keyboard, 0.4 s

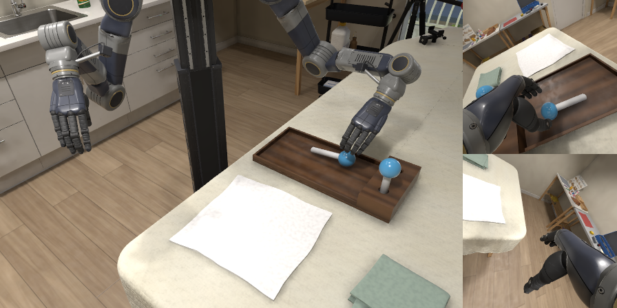R -379 476 747, 0 100 0, 25 0 -97, 96, tips 15 -12 123, 21 106 124, 4 106 125, -13 107 122, -28 104 102. L 321 612 871, -19 97 17, 65 0 76, 64, tips 15 -7 124, 21 -86 125, 4 -86 126, -12 -87 122, -27 -89 109. Base. Camera 717, -3 60 80, 100 5 0

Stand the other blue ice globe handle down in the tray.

L> a2 f46 e1
